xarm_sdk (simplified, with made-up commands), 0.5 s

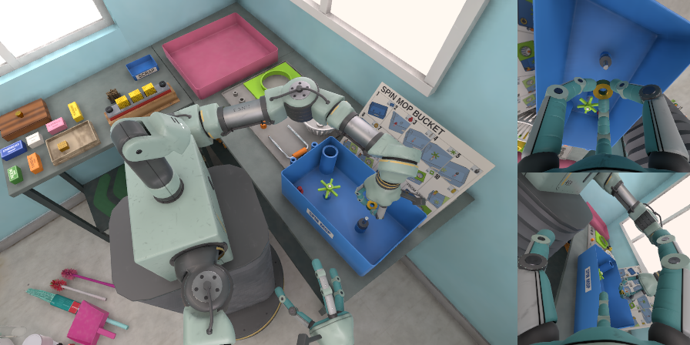R 263 -252 291, -1 100 -7, 93 4 38, 142, tips 0 -82 147, 71 41 147, -71 41 147. L 530 -109 187, 1 -1 -100, -33 -94 0, 24, tips 0 19 146, 18 -11 146, -18 -10 146. Base. Camera 161 -353 984, 10 50 -86, 95 -31 -8
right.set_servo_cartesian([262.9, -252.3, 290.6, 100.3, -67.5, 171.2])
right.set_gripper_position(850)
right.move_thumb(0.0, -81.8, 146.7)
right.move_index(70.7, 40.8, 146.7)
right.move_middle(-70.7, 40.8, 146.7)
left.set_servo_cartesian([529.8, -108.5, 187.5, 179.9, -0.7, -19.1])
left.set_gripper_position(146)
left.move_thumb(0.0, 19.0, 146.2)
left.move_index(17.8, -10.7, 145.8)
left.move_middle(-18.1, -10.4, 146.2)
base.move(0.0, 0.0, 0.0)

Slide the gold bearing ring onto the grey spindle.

right.set_servo_cartesian([263.1, -251.5, 290.7, 100.6, -67.4, 171.0])
left.set_servo_cartesian([532.9, -117.2, 154.0, 180.1, 0.1, -19.1])
left.set_gripper_position(58)
left.move_thumb(0.0, 11.1, 142.4)
left.move_index(8.8, -3.7, 141.8)
left.move_middle(-7.1, -5.4, 141.2)
base.move(0.0, -0.1, 0.0)
